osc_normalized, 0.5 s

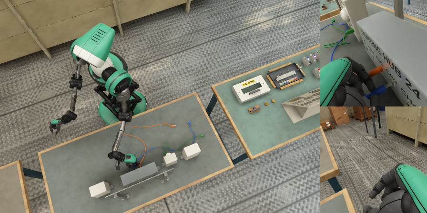R 596 57 167, 67 23 -71, 35 -94 3, 6, tips 15 32 125, 16 62 125, 6 44 74, -10 40 66, -21 39 59. L 339 647 31, 14 37 -92, 86 -51 -8, 1, tips 19 -35 106, 18 -57 108, 6 -45 65, -10 -42 57, -22 -41 52. Base. Camera 375 984 1948, -25 -26 -93, -71 71 -1

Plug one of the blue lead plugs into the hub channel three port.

[0.000, 0.000, 0.000, 0.000, 0.000, 0.000, 0.88, 0.000, 0.000, 0.000, 0.000, 0.000, 0.000, 0.000, 0.000, 0.000, 0.000, 0.000, 0.000, 0.000, 0.000, 0.000, 0.014, 0.038, 0.001, -0.017, 0.010, 0.000, 1.00, 0.000, 0.000, 0.000, 0.000, 0.000, 0.000, 0.000, 0.000, 0.000, 0.000, 0.000, 0.000, 0.000, 0.000, 0.000, 0.000, 0.000, 0.000]
